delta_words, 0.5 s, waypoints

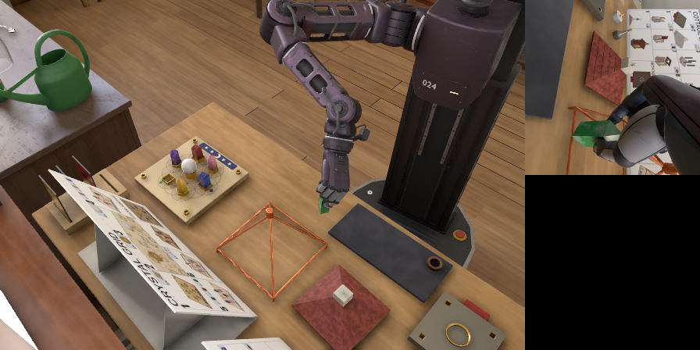R 105 770 608, -40 91 -9, 20 -1 -98, 8, tips 13 23 104, 13 51 105, 5 37 54, -8 35 48, -18 34 43. Base. Camera 881, -3 75 67, 100 5 0

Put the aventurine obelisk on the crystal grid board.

R left 130 up 10 away 50 cw 19 close 8t502515496i503487495m500501499r500500500l500500500 B500500500
